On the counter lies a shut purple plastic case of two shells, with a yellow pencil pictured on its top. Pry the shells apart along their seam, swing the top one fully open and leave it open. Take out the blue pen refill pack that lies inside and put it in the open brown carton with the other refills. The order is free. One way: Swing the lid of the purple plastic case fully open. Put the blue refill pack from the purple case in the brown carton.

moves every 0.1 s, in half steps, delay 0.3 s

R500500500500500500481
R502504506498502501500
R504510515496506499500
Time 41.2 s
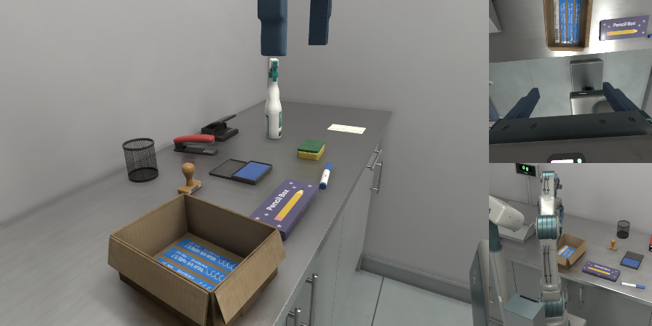C524 R512505335500600500549500587110e600459332

R509520535493514498500
R512532553489524497500
R513540567485530498500
R515544575483532498500
R516546577483532498500
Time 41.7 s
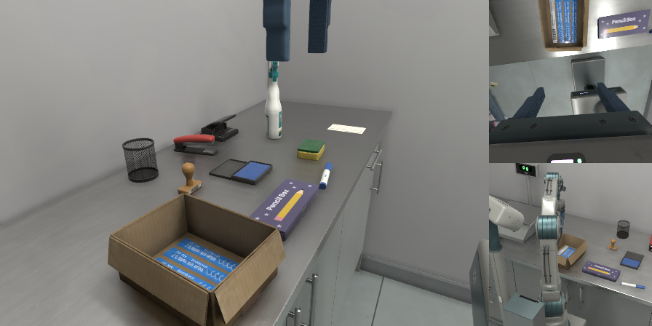C524 R513508339501600497555502584091e600459333

R516546577484534496500
R516546577484534496500
R514546577483534496500
R516546577483532496500
R514546577483532496500
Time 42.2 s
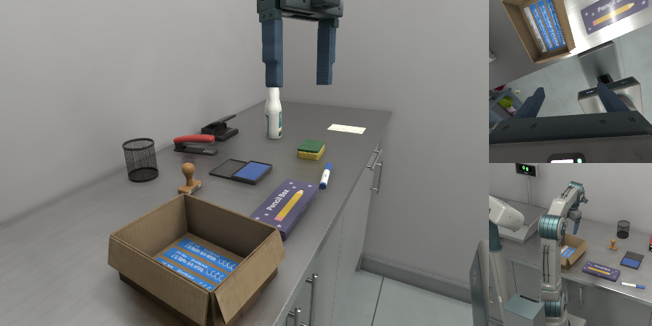C524 R517520358500598482577511563091e600459336

R514546577485534498500
R514546577485534498500
R514546577484534496500
R514546577483532496500
R514546577483532498500
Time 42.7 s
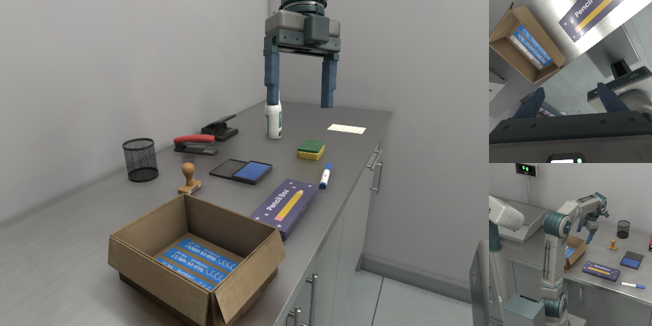C524 R521532377495595468592517536091e593461342

R513548575485532498500
R509558568485530498500
R505572559487528497500
R504584548489524497500
R501592537491520498500
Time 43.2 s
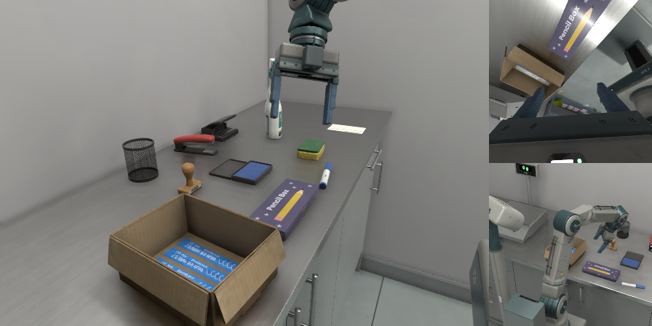C524 R524543396487589457598517506091e583465353

R499590527494514500500
R499580519494510500500
R499558511496508499500
R498538507
R499518502500502500500
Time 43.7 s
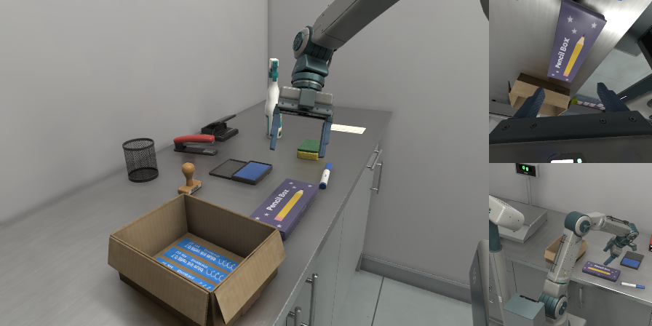C524 R525565407481585452598515487091e573473365

hold
hold
hold
hold
R500502500
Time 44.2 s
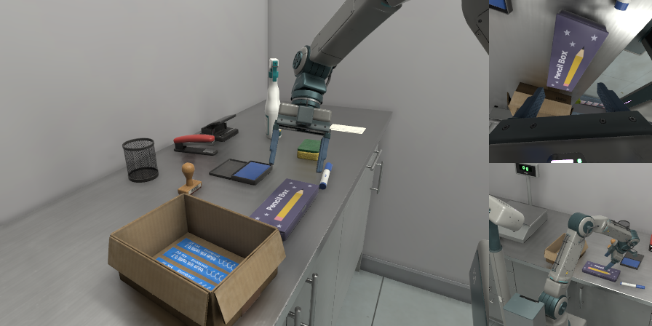C524 R525572408479585451598514484091e570477369

R497512497
R494526491
R490542484500502500500e479512499
R489554480
R488560478
R488556478
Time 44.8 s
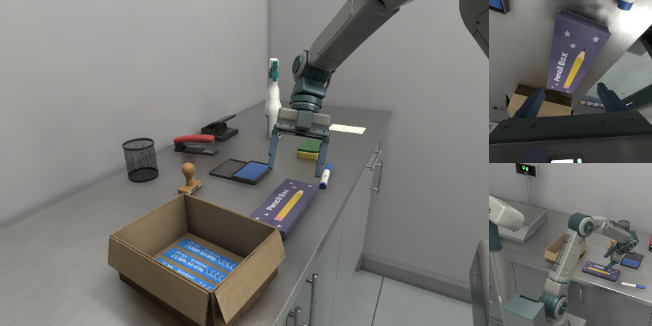C524 R524576407479585451598515484091e569478369

R491544482
R493530487500502500500
R496522493
R499518498
R500518500
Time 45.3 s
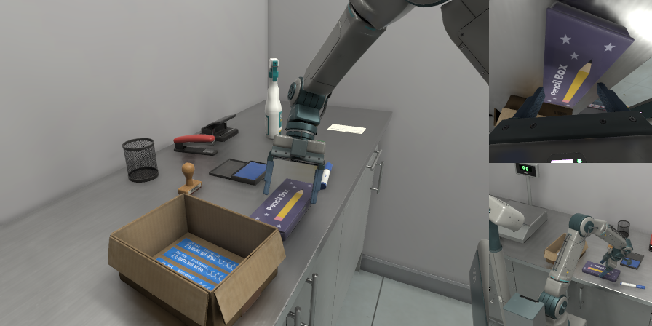C524 R521589402479585451598514483091e563482370

R500522500
hold
hold
hold
R501520498500500492494
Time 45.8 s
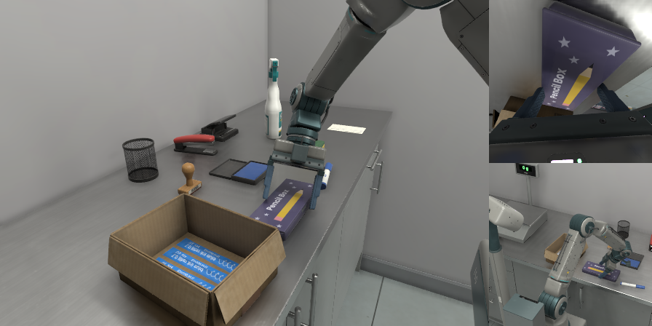C524 R521590401476584451597517483091e563482371

hold
R505520497499500490494
hold
hold
hold
R505518497496500486500
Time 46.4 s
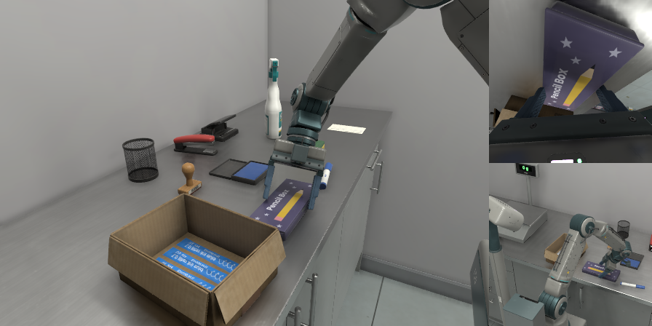C524 R520591401475584452597519483088e563482371

R507516496495500483500
R507514496493500479500
R507512496492500475500
R507512496491500473500
R506510498489498472500
R506510498488498470500
R504508499488498468500
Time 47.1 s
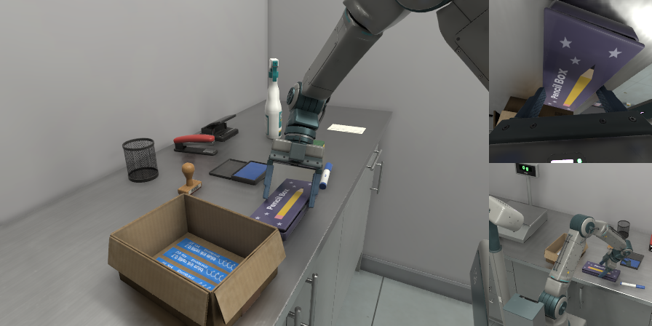C524 R520590401480583449598513482087e562484372

R504510499496496468500
R502510499506494466500
R502510499515490463500
R502510499519488462500
R502510499522486463504
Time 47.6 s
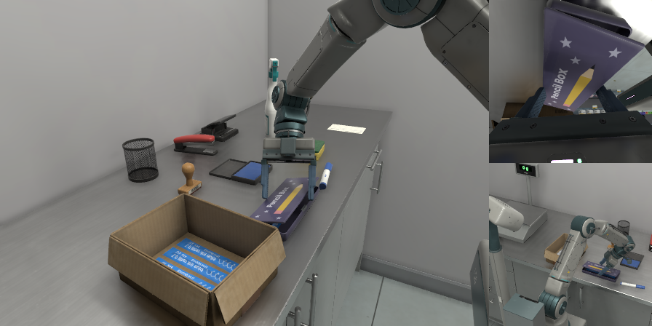C524 R520587402494581442598494482087e557488373

R500510500522484463500
R500510500524482465500
R500512500525480469500
R500512500526480473500
R498510501525480477500
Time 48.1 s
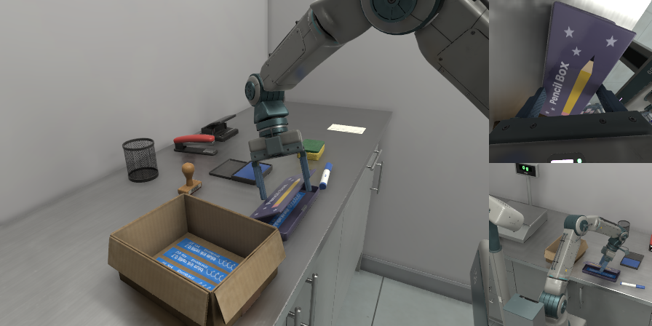C524 R520585402520588458595473488087e550490364

R499508502525476477504
R499508502526474479500
R499508502526474479500
R499508502524474479504e474518449
R497506503522474480500
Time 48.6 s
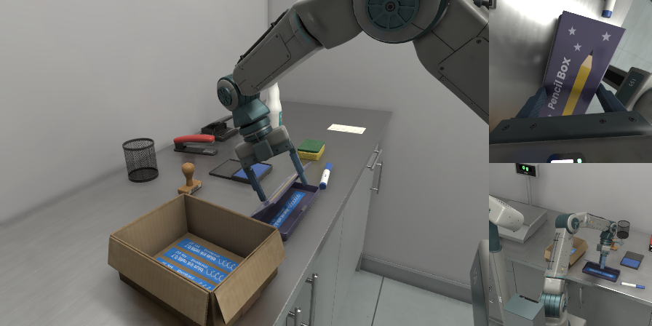C524 R518583403541590483590458496085e545491353

R497506503518472481504
R497504505516472483504
R495502505514472484504
R495500505513474486490
R493494506510478489497
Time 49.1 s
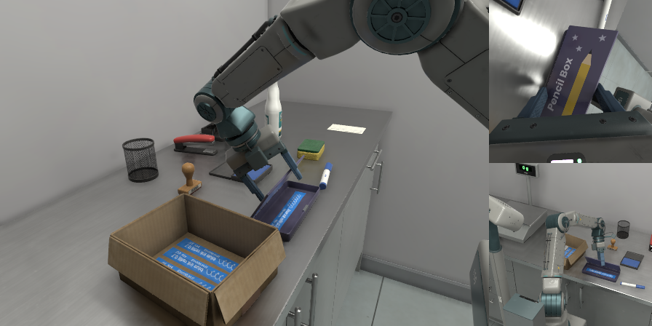C524 R517582404553584511584446505081e541493342

R495490505505482488500
R493490506501486489500
R491492506500492492500
R489494505
R487496505
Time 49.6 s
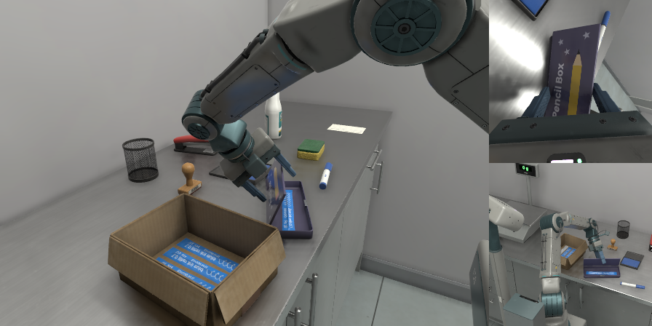C524 R515581405558576530575436516073e539495335

R485496506
R487498505
R489498507
R493500504
hold
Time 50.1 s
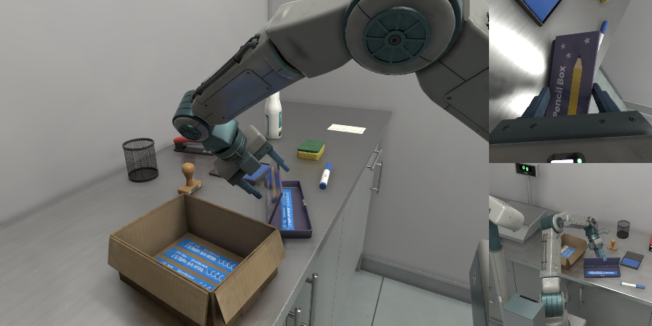C524 R512579407560573532572433519073e537497336

hold
hold
R499496498498504509460
R498492499496508516460
R493490498491510523472
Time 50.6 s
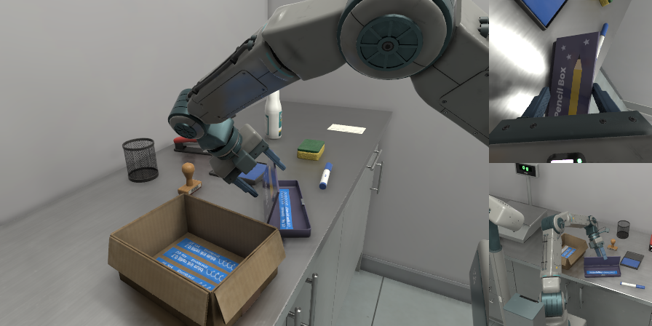C524 R511579407560573533572433518073e536498337

R491500496490510525500
R487500497490512525500
R487498497490512525497
R485494498491512527500
R483492498491512527500
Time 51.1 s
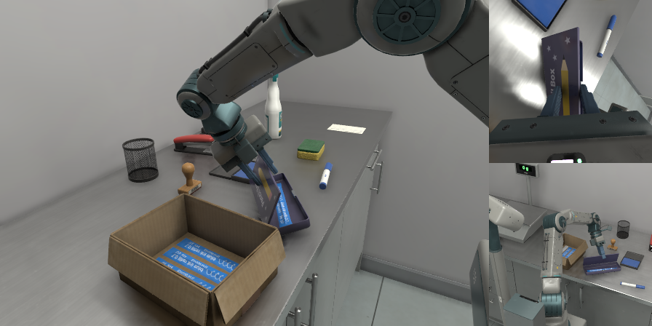C524 R509576407549584525583447516032e541493339

R483490496491512527500
R481494497490512525500
R483496496490512525500
R483500496492512525500
R481502497492512527500
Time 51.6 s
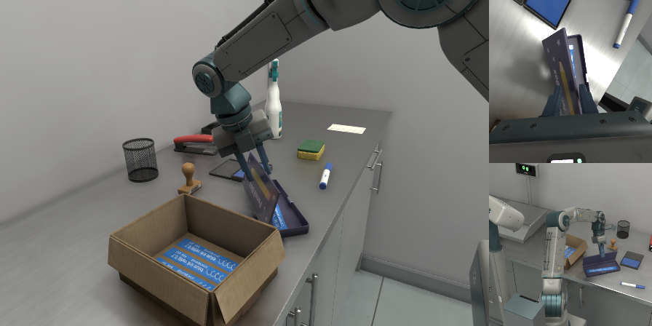C524 R505575406530594513594469510029e547486343

R478504495491512527500
R479504497492510525500
R481506499493508520500
R487506497495506514500
R489502499496504509500
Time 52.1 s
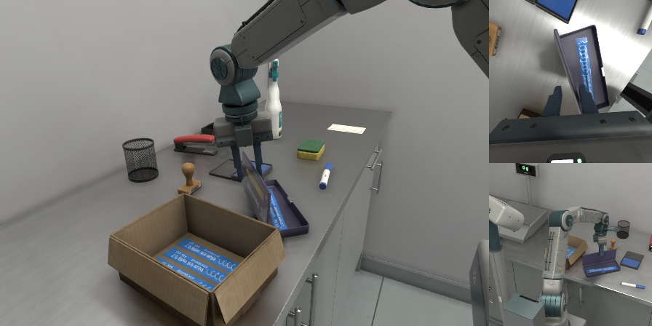C524 R500575405509600503600491501029e552482347

R496490499
R500474500
R512462499
R522458496
R536466495
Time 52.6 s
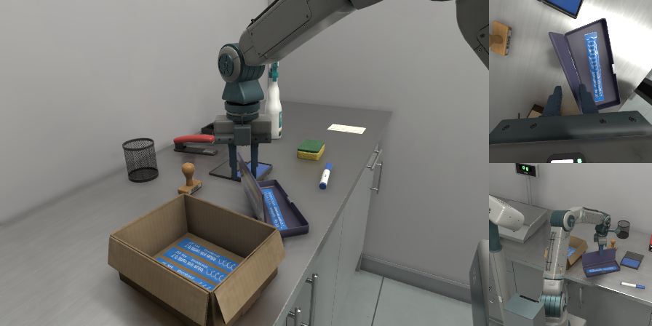C524 R497575405500600500600500497029e555480349

R548476494
R560488493
R566494493
R562500492
R552500493
